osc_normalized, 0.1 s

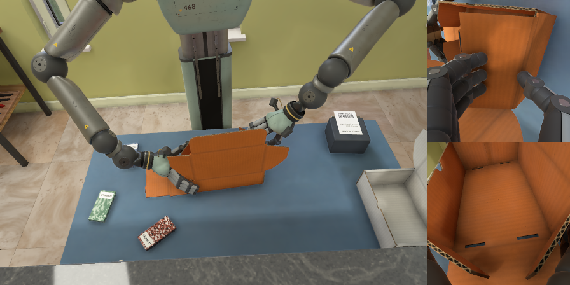R 443 -116 45, 7 92 -39, 99 -11 -7, 126, tips 0 -97 130, 23 88 137, 0 86 139, -23 84 140. L 443 96 123, -2 -64 -77, 1 77 -64, 38, tips 0 33 146, 23 -23 146, 0 -23 146, -23 -23 147. Base. Camera 1023 -93 858, -64 5 -77, 15 99 -6

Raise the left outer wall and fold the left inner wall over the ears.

[0.001, -0.005, -0.001, 0.000, 0.000, 0.000, -1.00, 0.000, 0.000, 0.000, 0.000, 0.000, 0.000, 0.000, 0.000, 0.000, 0.000, -0.008, 0.005, -0.001, -0.002, -0.020, -0.021, -0.004, 0.003, 0.06, 0.000, -0.011, -0.004, 0.000, -0.017, -0.003, 0.000, -0.017, -0.003, 0.000, -0.021, 0.000, 0.000, 0.000, 0.000]
